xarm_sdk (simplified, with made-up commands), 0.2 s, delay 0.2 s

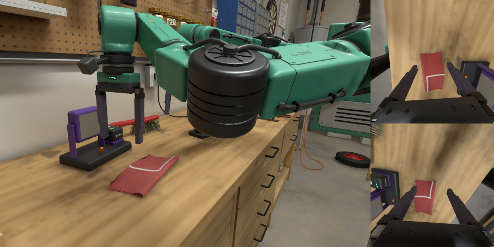R 487 87 1048, 8 7 -99, -97 -24 -10, 80. L 482 330 1042, 0 0 -100, 97 25 0, 79. Camera 103 660 1207, 52 -81 -27, -84 -54 3
right.set_servo_cartesian([487.3, 86.8, 1048.3, -174.4, 2.9, -75.9])
right.set_gripper_position(846)
left.set_servo_cartesian([482.3, 330.4, 1042.5, 179.9, -0.2, 104.3])
left.set_gripper_position(843)

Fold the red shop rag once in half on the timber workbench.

right.set_servo_cartesian([463.1, 65.5, 1075.2, -179.7, 0.0, -76.0])
right.set_gripper_position(850)
left.set_servo_cartesian([471.8, 330.0, 1068.4, 180.3, 0.3, 104.2])
left.set_gripper_position(845)
